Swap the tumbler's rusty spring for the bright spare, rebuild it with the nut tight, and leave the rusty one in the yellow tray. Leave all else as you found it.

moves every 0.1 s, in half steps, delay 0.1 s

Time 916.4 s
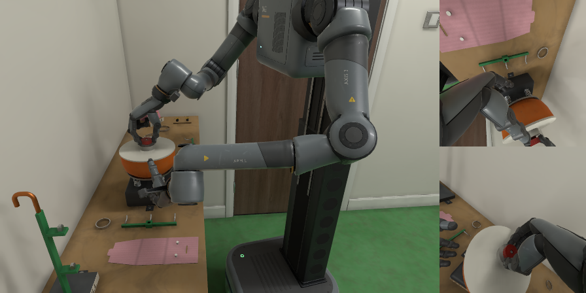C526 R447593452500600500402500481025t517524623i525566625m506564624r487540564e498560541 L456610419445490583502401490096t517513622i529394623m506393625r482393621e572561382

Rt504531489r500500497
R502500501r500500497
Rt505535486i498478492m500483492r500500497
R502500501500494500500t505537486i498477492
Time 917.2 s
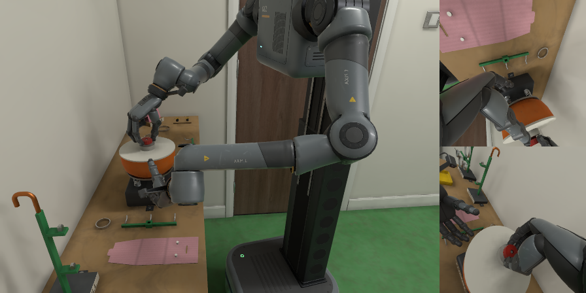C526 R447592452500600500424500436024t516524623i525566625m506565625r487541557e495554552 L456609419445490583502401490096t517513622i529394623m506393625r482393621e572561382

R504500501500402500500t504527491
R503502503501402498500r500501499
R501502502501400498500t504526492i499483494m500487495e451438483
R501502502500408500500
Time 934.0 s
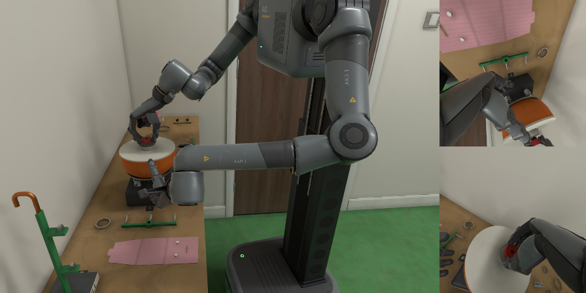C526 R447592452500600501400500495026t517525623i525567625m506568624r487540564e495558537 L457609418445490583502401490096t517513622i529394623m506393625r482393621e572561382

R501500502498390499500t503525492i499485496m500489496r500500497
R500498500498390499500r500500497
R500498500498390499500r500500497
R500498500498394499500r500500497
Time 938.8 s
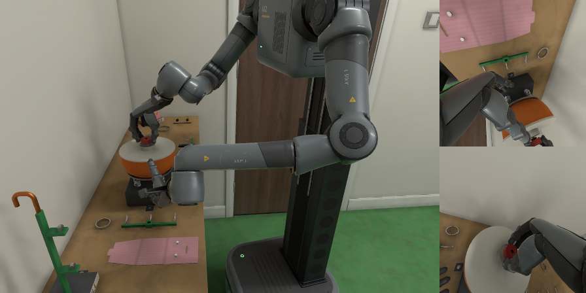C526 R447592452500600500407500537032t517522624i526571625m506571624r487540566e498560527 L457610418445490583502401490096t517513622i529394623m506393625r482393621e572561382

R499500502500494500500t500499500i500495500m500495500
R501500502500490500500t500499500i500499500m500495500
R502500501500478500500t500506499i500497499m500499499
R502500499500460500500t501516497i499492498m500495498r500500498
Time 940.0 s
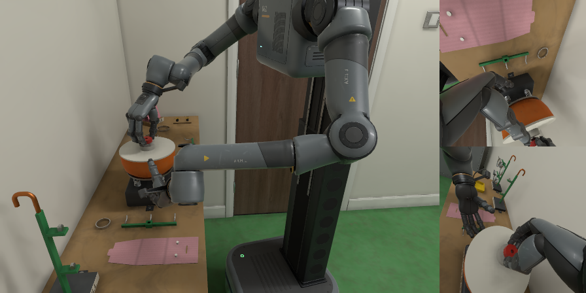C526 R447592452500600501453501412025t517526623i525567625m506566624r487540560e487544558 L456610419445490583502401490096t517513622i529394623m506393625r482393621e572561382

R499500502500404500500r500501498
R498500501501404498500
R498500499501402498500
R498498499501394498500r500501499
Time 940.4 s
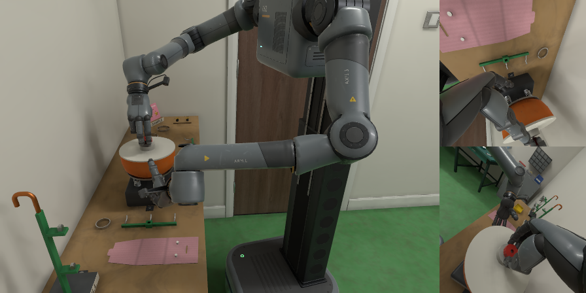C526 R447591452499600501523501403025t517526623i525567625m506566624r487541558e478530555 L457609418445490583502401490096t517513622i529394623m506393625r482393621e572561382

R499498498501388498500
R499498498500386500500
R501498498500388500500
R501498498502388501500
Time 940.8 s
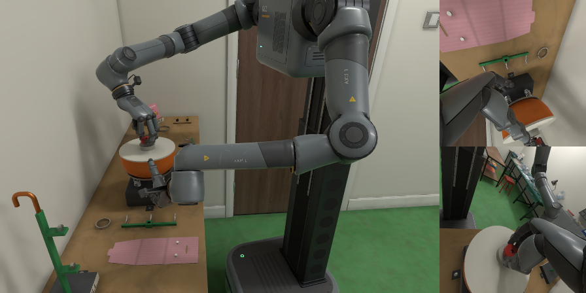C526 R447591452499600499586500450025t517526623i525567625m506566624r487542557e473527535 L456609419445491583502401490096t517513622i529394623m506393625r482393621e572561382

R501498498502408499500
R501498498502450499500
hold
hold
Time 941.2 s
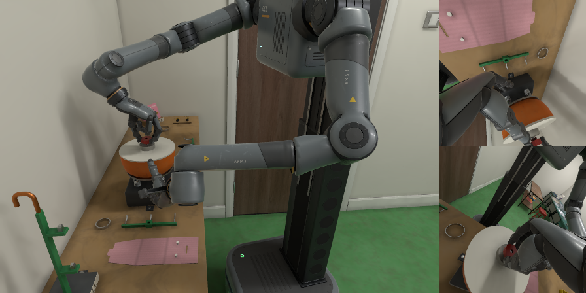C526 R447591452500600500600500500025t518526624i525567625m506566624r487542557e473524516 L457610418445490583502401490096t517513622i529394623m506393625r482393621e572561382

hold
R501498498502502501500t501514496i499492498m500494498
R501498498502506501500t500501500i500499500m500499500
R500498500500518500500t500499500i500501500m500501500
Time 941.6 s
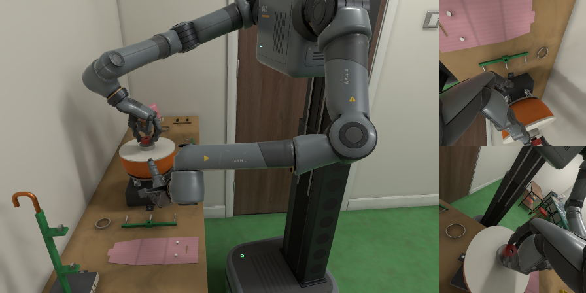C526 R447591452500600500600500499026t518525624i525568625m506566624r487542557e474524515 L456609419445490583502401490096t517513622i529394623m506393625r482393621e572561382

R500498500500536500500t500499500i500501500m500501500
R500500500499568502500t500499500i500502500m500502500e491510574
R500500500500596500500t500498500i500502500m500502500
R501500502498610499500t500494500i501507500m500507500r500499503
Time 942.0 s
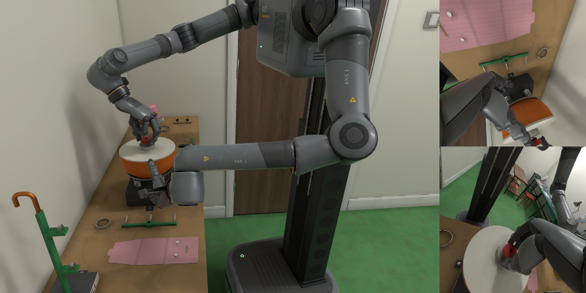C526 R447591451499600501592501462031t517522624i526570625m506569625r487542557e473526524 L456610418445490583502401490096t517513622i529394623m506393625r482393621e572561382

R501500504498612499500r500499505
R501500502498610499500t500497500i500503500r500499505e520506606
R502500501498606499500r500499506e526510590
R504500499498600499500t500501500r500499505e538532570
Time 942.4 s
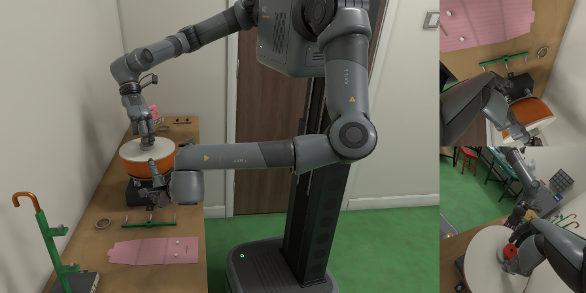C526 R446591452500600501535501406041t517518624i526576625m506575625r487541562e475529548 L457609419445490583502401490096t517513622i529394623m506393625r482393621e572561382

R504502499498596499500
R502500499498598499500i500500499
R502500499498602499500e548572506
R501500498499608502500
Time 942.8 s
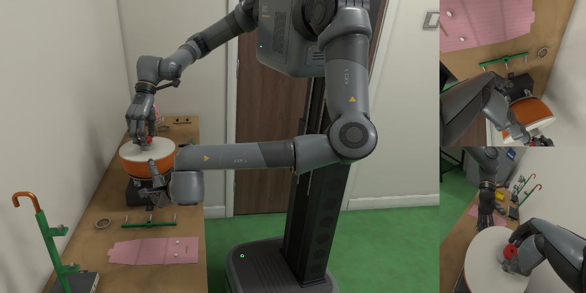C526 R447591452501600501464501407040t517518624i526575625m506575625r487540566e483536559 L457609419445490583502401490096t517513622i529394623m506393625r482393621e572561382

R498502499501612502500
R499500498501614502500
R499500498499616502500e530554415
R500500500502616501500
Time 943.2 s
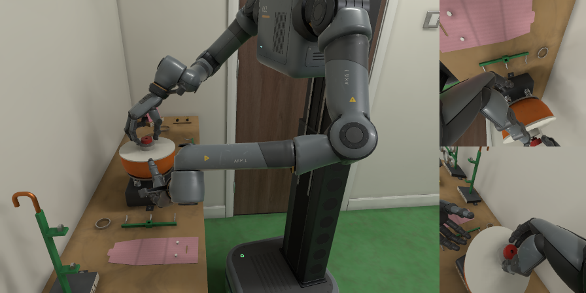C526 R447591452501600500407501463040t517518624i526575624m506575625r487540566e493553551 L457609419445490583502401490096t517513622i529394623m506393625r482393621e572561382

R499500502502614501500
R500500500502596501500e520520400
R502500499504554501500
R502500501
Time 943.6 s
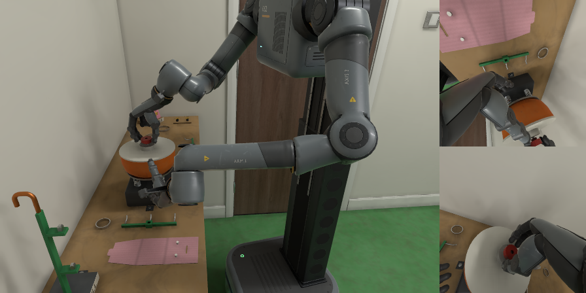C526 R447591451500600499406501535040t517518624i526575624m506575625r487540566e498560530 L457610418445490583502401490096t517513622i529394623m506393625r482393621e572561382

hold
hold
R500500500500500500500
Rt500502500i500499500m500498500
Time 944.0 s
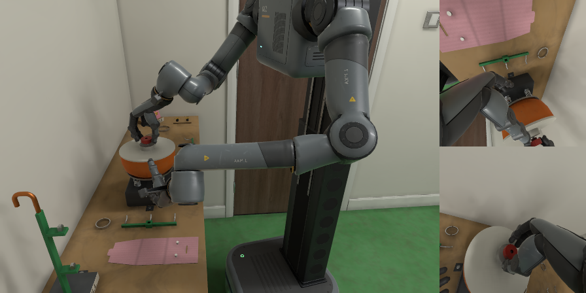C526 R447591452500600500407500538040t517518624i526575624m506575625r487540566e498560527 L457609419445491583502401490096t517513622i529394623m506393625r482393621e572561382

Rt500505500i500496500m500495500
R500500500500498500500t500505500m500495500
Rt500505500i500496500m500495500
R501500502500498500500t499505500i500496500m500495500
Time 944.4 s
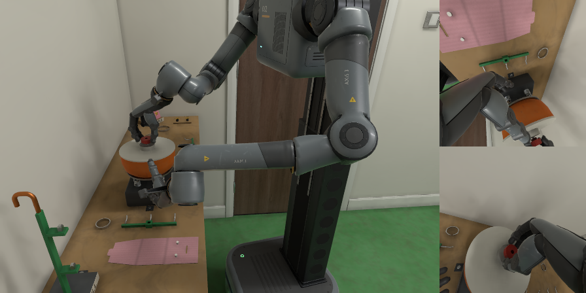C526 R447591452500600500407500537032t517523624i526572624m506570625r487540566e498560527 L457610418445490583502401490096t517513622i529394623m506393625r482393621e572561382

R501500502500494500500t499499500m500495500
R499500502500490500500i500496501m500500499
R499500502500480500500i500496500m500500499
R502500501500466500500i500495500
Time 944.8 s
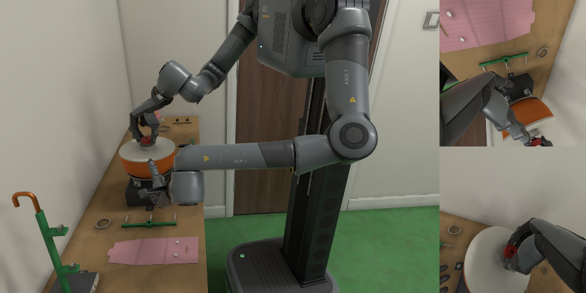C526 R447591452500600500405500531030t517522624i525568625m506568625r487540566e498560529 L456610418445490583502401490096t517513622i529394623m506393625r482393621e572561382

R502500501500438500500t501510498i500497499m500495499e483486564
R502500499500408500500t501518496i499493498m500492498r500500497
R502498501500392500500t502525492i499488496m500488496
R502498501498388499500t502526492i499487496m500488496r500500497e472450592
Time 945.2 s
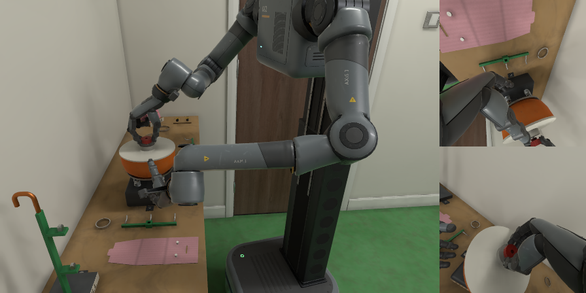C526 R447592452500600501402500479026t517525623i525567625m506567624r487540565e495557541 L457609418445490583502401490096t517513622i529394623m506393625r482393621e572561382

R500498500498388499500i499486496r500500497
R500498500498388499500m500487495r500500497
R500498500498392499500r500500497
R500498500498398499500r500500497
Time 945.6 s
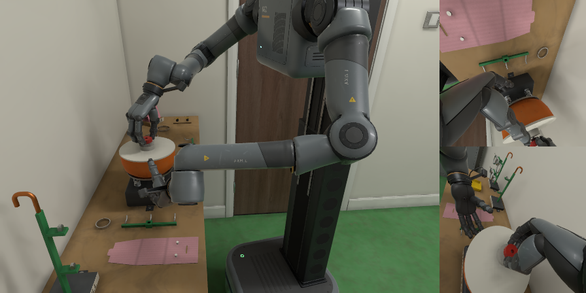C526 R447592452500600501450501414025t517526623i525567625m506566624r487540561e488545557 L456609419445490583502401490096t517513622i529394623m506393625r482393621e572561382

R498498501500404500500
R498498501500404500500
R498498499501402498500r500501498
R498498499501396498500
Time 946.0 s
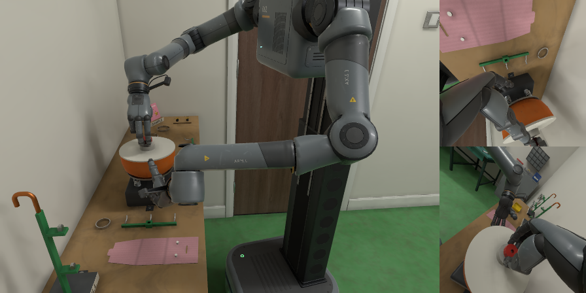C526 R447591452499600501519501402025t517526623i525567625m506566624r487540558e478531555 L457609418445490583502401490096t517513622i529394623m506393625r482393621e572561382

R498496499501390498500
R499496498500388500500r500502499
R499496498500388500500
R499496498500388500500
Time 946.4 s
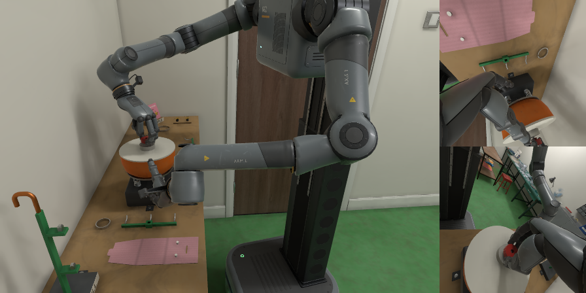C526 R447591452499600500584501446025t517526623i525567625m506566624r486542556e473528536 L456609419445491583502401490096t517513622i529394623m506393625r482393621e572561382

R499496498502400499500
R501496498502442499500
hold
hold
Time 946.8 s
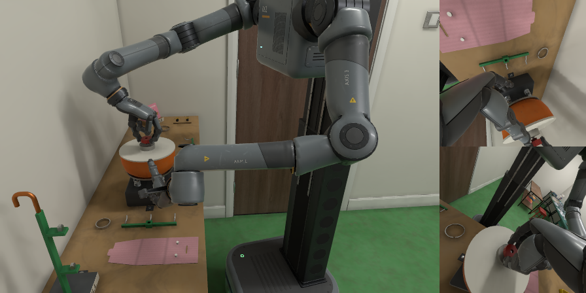C526 R447591452501600500600499499025t518526623i525567625m506566624r486543556e473524516 L457610418445490583502401490096t517513622i529394623m506393625r482393621e572561382

hold
Rt500517496i499491498m500492498
R501496498501506502500t500504499i500498499m500498499
R501496498500518500500t500499500i500501500m500501500
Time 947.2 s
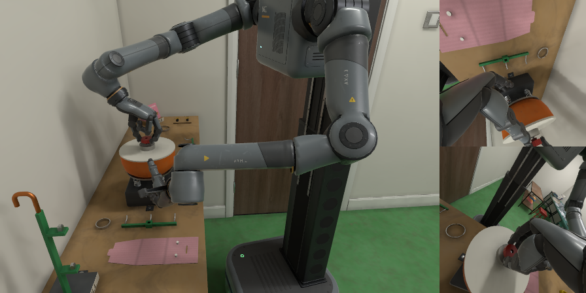C526 R447591452500600500600500499025t518525623i525568625m506566624r486543556e474524516 L456609419445490583502401490096t517513622i529394623m506393625r482393621e572561382

R500498500500536500500t500499500i500501500e495502536
R500498500500568500500t500499500i500502500m500502500
R500500500500598500500t500498500i500502500m500502500
R499500502498612499500t500494500i501506500m500506500r500499502e508520622
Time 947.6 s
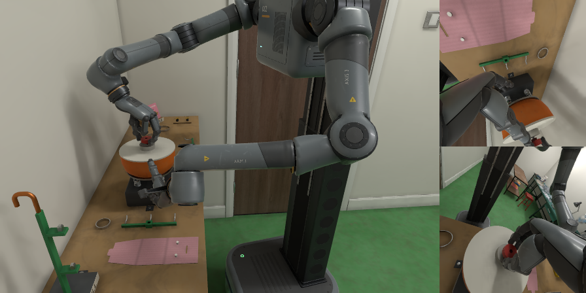C526 R447591451499600501593501462031t517522624i526570625m506568624r486543556e472525524 L457610418445490583502401490096t517513622i529394623m506393625r482393621e572561382

R501500504498614499500m500506500r500499505
R503500505498610499500t500497500i500503500r500499505
R504502501498608499500r500499505e530520591
R503500497498606499500r500499505e540536570
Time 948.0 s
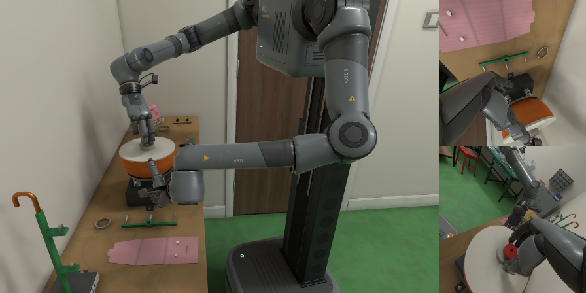C526 R446591452500600501535501406041t517518624i526575625m506575624r487542561e475529548 L456609419445490583502401490096t517513622i529394623m506393625r482393621e572561382

R503500497498600499500r500499505
R502500499498602499500
R502502501498604501500
R501500498499608502500
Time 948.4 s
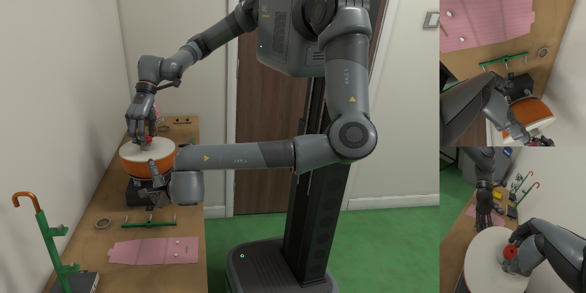C526 R447591452501600501460501408041t517518624i526575625m506575624r487540566e483537558 L457609419445490583502401490096t517513622i529394623m506393625r482393621e572561382

R501500498499612502500
R501500498500614500500
R498502499502614501500
R498502501502614501500
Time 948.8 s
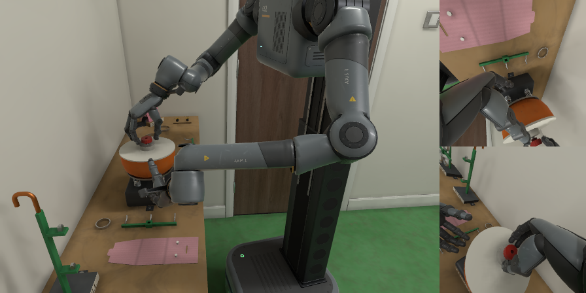C526 R447591452501600499406501467041t517518624i526575625m506575624r487540567e493553550 L457609419445490583502401490096t517513622i529394623m506393625r482393621e572561382

R500500500502614501500e521530388
R502500501504590501500
R502498501504544501500
hold
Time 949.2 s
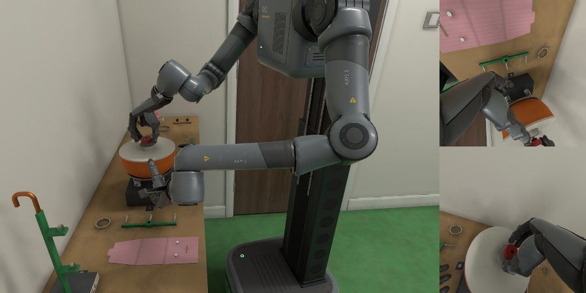C526 R447591451500600499407501536041t517518624i526575625m506575624r487540567e498560529 L457610418445490583502401490096t517513622i529394623m506393625r482393621e572561382

hold
hold
hold
Rt499503500i500496500m500497500
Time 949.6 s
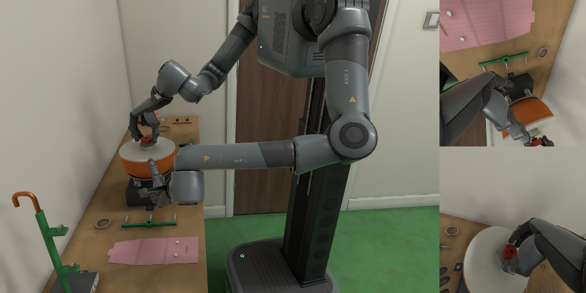C526 R447591452500600500407500537041t517518624i526575625m506575624r487540567e498560527 L457609419445491583502401490096t517513622i529394623m506393625r482393621e572561382

Rt499505500i499494500m500495500
R500500500500498500500t500505500i499494500
R499500502500496500500t500505500i499494500m500495500
R499500502500494500500t500504500i499494500m500495500
